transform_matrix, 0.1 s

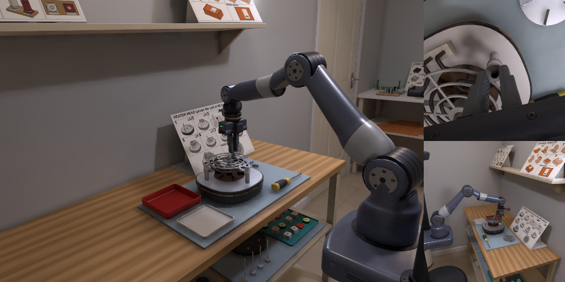R 651 -74 152, 1 0 -100, -16 -99 0, 16. Base. Camera -108 803 571, 67 -67 -31, -72 -69 -5
matrix: 0.987 -0.159 0.009 0.651 -0.159 -0.987 -0.004 -0.074 0.010 0.003 -1.000 0.152; gripper: 0.016
base: 0.000 0.000 0.000

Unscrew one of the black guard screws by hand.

matrix: 0.781 -0.624 0.005 0.650 -0.624 -0.781 -0.004 -0.074 0.006 0.000 -1.000 0.152
